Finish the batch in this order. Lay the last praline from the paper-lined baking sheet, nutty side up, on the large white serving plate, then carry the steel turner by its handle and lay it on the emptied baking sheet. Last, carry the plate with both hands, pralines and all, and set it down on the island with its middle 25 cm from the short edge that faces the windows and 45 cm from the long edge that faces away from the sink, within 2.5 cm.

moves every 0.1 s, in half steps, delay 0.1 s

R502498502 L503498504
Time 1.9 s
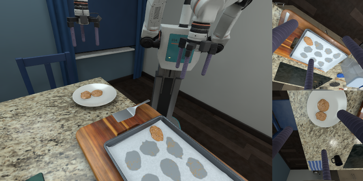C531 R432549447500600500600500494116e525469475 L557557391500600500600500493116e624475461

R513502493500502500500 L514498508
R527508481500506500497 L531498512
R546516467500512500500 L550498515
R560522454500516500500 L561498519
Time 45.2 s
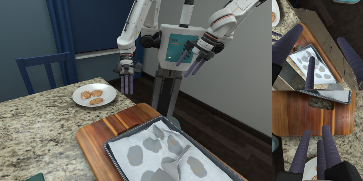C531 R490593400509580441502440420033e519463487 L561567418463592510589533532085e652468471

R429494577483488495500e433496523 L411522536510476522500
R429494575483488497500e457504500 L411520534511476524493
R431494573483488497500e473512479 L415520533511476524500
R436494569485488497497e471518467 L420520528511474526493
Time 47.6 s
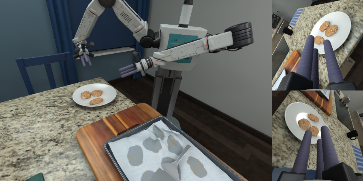C531 R423587471545538419518407467027e455488500 L479588445410537479499547589028e621521429

hold
L504498501
hold
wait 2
R502504502 L502504502
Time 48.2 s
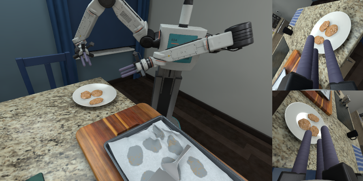C531 R423587471545538419518407467027e455488500 L480588445410537479499547589028e621521429

R502514502e496522499 L502514502e494512503
R502528502e498536498 L502528502e494526503
R502540502e496544501 L503540504e496542501
R502546502e492548502 L503546504e496550499
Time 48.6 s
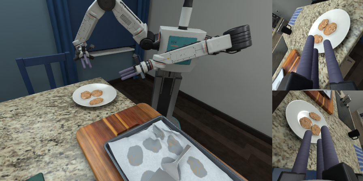C531 R423594471545538419518407467027e454495499 L480595445410538479499546589028e621526429

R502544502e494548499 L502544502e496548499
R503538504e496544499 L500538502e496544501
R503536504e498542500 L502536502e496540501
R502538502e496544501 L503540504e496542501
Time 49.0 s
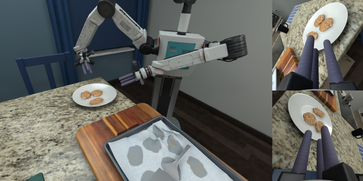C531 R423604471545538419518407467027e454504499 L479604445410537479499547589028e620536429

R502538502e498544498 L503538504e496542501
R502538502e498544498 L502538502e498542500
R502536502e498542500 L502536502e498540500
R502534502e498542500 L502534502e498540500
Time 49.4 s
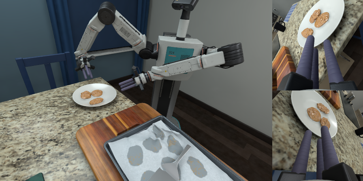C531 R423613471545538419518407467027e454514499 L480614445410537479499547589028e620545429

R503532504e500540500 L502534502e498538500
R503528504e502538500 L502528502e498532502
R502516502e502526502 L502516502e499520504
hold
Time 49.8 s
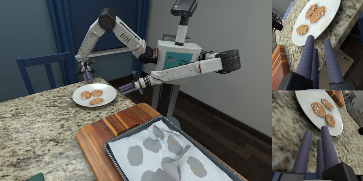C531 R423619471545538419518407467027e455521499 L480620445410537479499547588028e621552430

hold
hold
hold
hold
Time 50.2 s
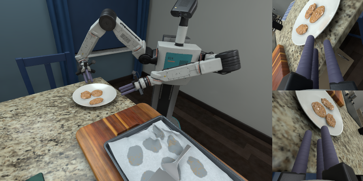C531 R423619471545538419518407467027e455521500 L480620445410537479499547588028e621552430

R508506488 L490504500
R514512477 L477510498
R515512475 L475510499
R516508477 L477506496
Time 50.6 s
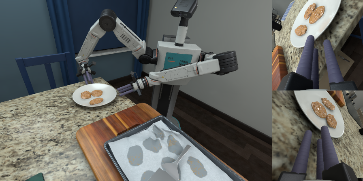C531 R425622467545538419518407467027e455521497 L475622444410538479499546589028e617554430

R516502479 L479502498
R515498481 L484498499
R513498483e505502483 L483496497
R511498484 L485498499
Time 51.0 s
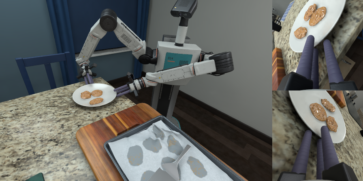C531 R428622462544538419518407467027e457520494 L471622443410537479499547588028e613555431

R508498490 L492500500
hold
hold
R502498502500498500488 L504496501500500500488
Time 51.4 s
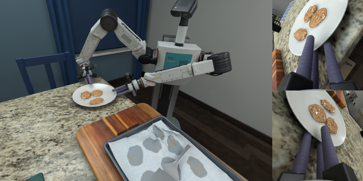C531 R429622460544538419518407467028e458520493 L469622443410538479499547589028e612555431

hold
L502498502
R502496502
hold
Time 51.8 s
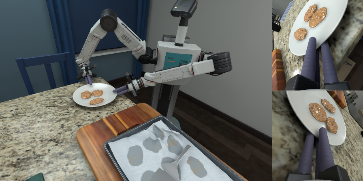C531 R428623460545538419518407467016e457520493 L469623443410538479499546589016e612555431

R504496501498500500491 L501496504500500502491
hold
hold
L500494502
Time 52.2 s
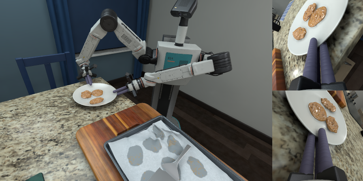C531 R428623460544538419518408466011e458520493 L470623443410538479499546589010e612555431

R505494503498498500496 L500494502500500502497
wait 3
L500494502498500502500
hold
hold
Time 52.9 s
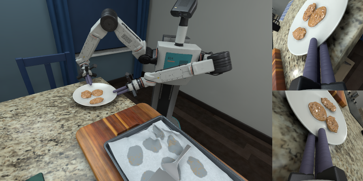C531 R428623460544539419518408466011e458520493 L470623443410539479499546589009e612554431

Le501520494
Le508532488
Le509542486
Le515550483
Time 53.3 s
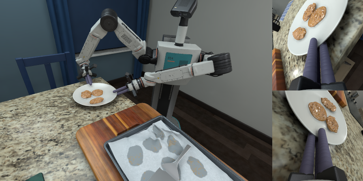C531 R428623460544539419518408465011e458520493 L470623443410539479499546589009e613559430

Le515556483
Le510552488
Le508552490
Le510556490
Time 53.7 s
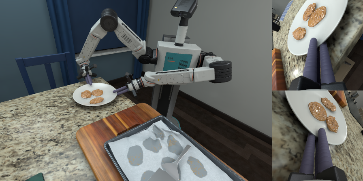C531 R428623460544539419518408465010e458520493 L470623443410539479499546589009e616569427

Le509556492
Le507558495
Le509560494
Le511562496
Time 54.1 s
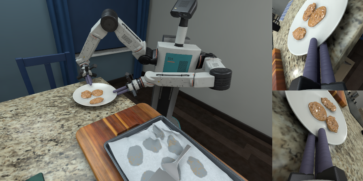C531 R428623460544539419518408466010e458520493 L470623443410539479499546589009e618579426

Le508560500
L500494500e508556500
R504482501 L500480500e502532502
R505466503 L500466502
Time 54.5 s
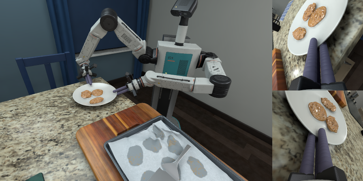C531 R428623460544539419518408465010e459520493 L470623443410539479499546589009e620588425

R504444497 L500444498
R501442496e519476513 L497440494
R491446483e514484509 L486444482
R480456469e504494509 L476454470
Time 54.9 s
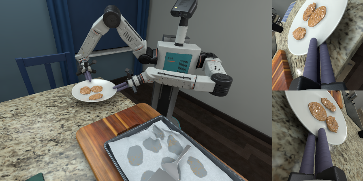C531 R427612459544539419518408465010e464513495 L469612442410539479499546589009e619580425

R471472455e493506505 L467470455
R465484446e482516499 L461482446
R460492439e473524495 L456490439
R457494435e470530494 L453492436
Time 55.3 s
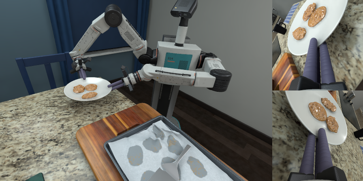C531 R420608448544539419518408465010e462515494 L461608431410539480500546589009e614576427

R457494435e470534492 L453494436
R457494435e468538490 L453494436
R459494435e468540490 L455494435
R459494435e468542490 L455494437e444498525
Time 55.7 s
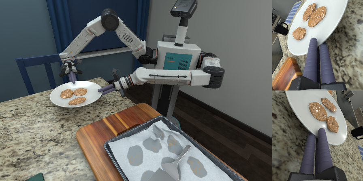C531 R409608433545539419518408465010e457522491 L450608416410539480500546589009e604573431

R464494442e469542490 L461496444e444506527
R470498451e471542489 L467498454e448514526
R479510463 L475508464e456526523
R487522476 L483522477e463538517
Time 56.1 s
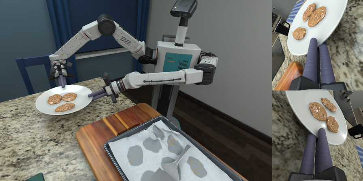C531 R400609421545539420518408466010e452529489 L441609404410539480500546589009e595574435

R495532487 L491534487e478552510
R501538496e485528497 L497538496e487560509
R504534499e481534496 L500536502e491558508
R504526501e483534495 L503528504e491552508
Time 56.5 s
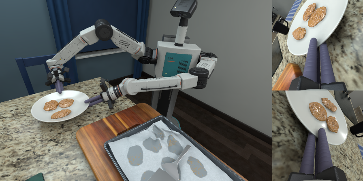C531 R398617418544539419518408466010e449535487 L439617401410539480500546589009e593584436

R505520503 L503520504e491540508
R506512501 L503512504e491530508
R507508503 L503510506e491530508
R507506503 L503508506e494534509
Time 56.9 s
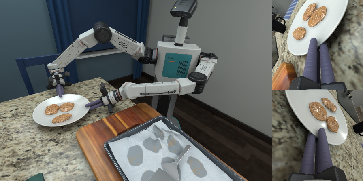C531 R398622418544539419518408466010e448538486 L439622401410539479500546589009e593591437

hold
R504498501 L503498504
hold
hold
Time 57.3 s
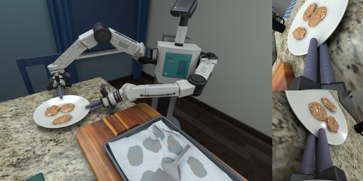C531 R398623418544539419518408466010e448538486 L439623400410539479499546589009e593593437

L503494506500500502509
L503492506500500502519
L503490506
R502494502 L505494505
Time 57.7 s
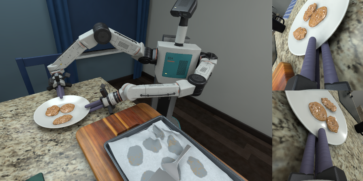C531 R398623418545539420518408466010e447539486 L439622401410538480499546589029e593593437

R487494498 L520494506
R473494495 L532490510498500502505
R462494495 L536482509
R458494494 L532472510500500500514
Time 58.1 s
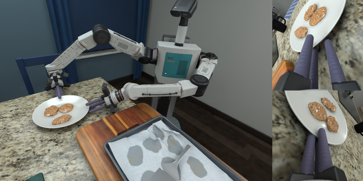C531 R394623417546539420518408466010e444543488 L443621402410537479499547588034e599593434

R458494492 L532454510
R460494492 L531438510500500500515
R462492493e479552506 L531430510
R464492493 L529432511500500500507
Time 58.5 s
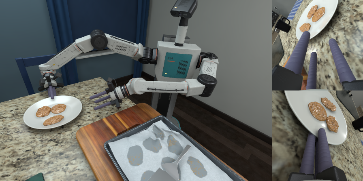C531 R385623415546539420518408466010e439553490 L450610403410537479498547588063e606586430

R470494494 L524446508
R477494498494504501500 L517462505
R490494500 L509480506
R498494500494502501500 L505492503
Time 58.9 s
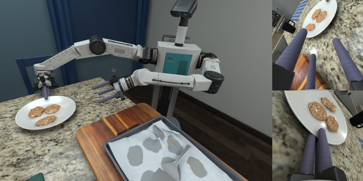C531 R378623414545539419518408466010e437559491 L454600404410537479498547588070e610581428

R504492501
hold
hold
R504494501
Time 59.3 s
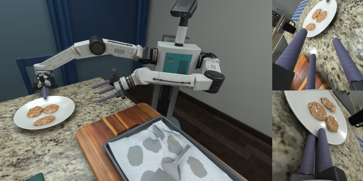C531 R378623414545538419519408466010e437559492 L454600404410537479498546589070e610581428

hold
R506494501
R508492498 L505496503
R510492498494500501500
L505496503
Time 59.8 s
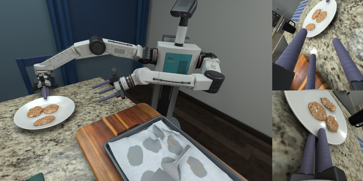C531 R378623414545538419519408467010e437558491 L454600404410537479499547589070e610581428

R505494503496500499500
hold
R505494503498500498510
R505492503498500500508
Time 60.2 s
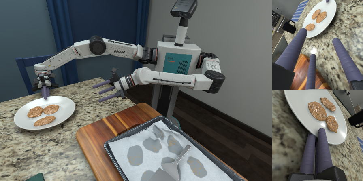C531 R378623413545538419518408467010e437558491 L454600404410537479498546589070e610581428

R505490503498500500518
R505490503
R504490501
hold
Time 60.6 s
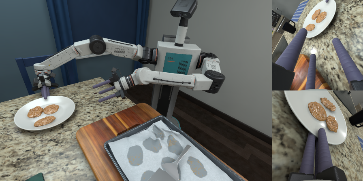C531 R378622413544539419518408466026e437558491 L454600404410537479499547589070e610581428

hold
hold
R505494505
R499492515
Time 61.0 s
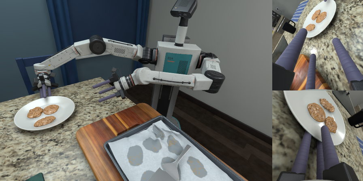C531 R378622413545538419518407467028e437558491 L454600404410537479499547589070e610581428

R491490528
R489488537
R491484536500498500510
R504470530
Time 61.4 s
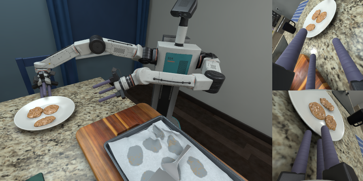C531 R376621419545538419518407467028e435558496 L454600404410537479499547588070e610581428

R519456525500500500525e513458502
R533434524e525434491
R538422529500500500513e530426496
R539420531e529432504
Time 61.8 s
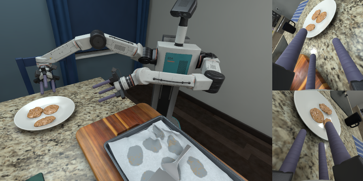C531 R379610425544538419518407467059e441542496 L454600404410537479498546589070e610581428

R534428528500498500504e526444509
R527446521e518464509
R519464515 L502498502
R512480508
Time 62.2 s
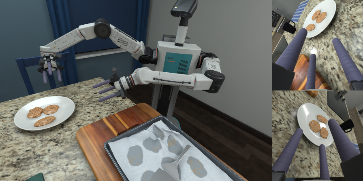C531 R385596430544538419518407467070e447531498 L454600404410537479499547588070e610581428

hold
hold
hold
hold
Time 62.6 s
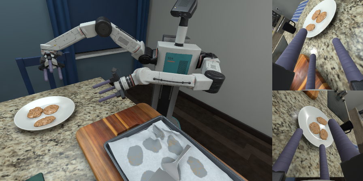C531 R386595431545538419518407467070e447531498 L454600404410537479499547589070e610581428

hold
hold
hold
hold
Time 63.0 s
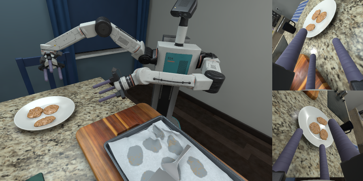C531 R386595431545538419518407467070e447531498 L454600404410537479498547588070e610581428

hold
hold
hold
hold
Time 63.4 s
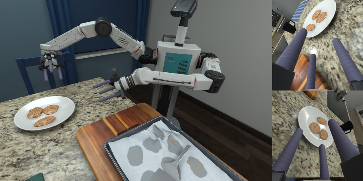C531 R386595431545538419518407467070e447531498 L454600404410537479498547588070e610581428

done
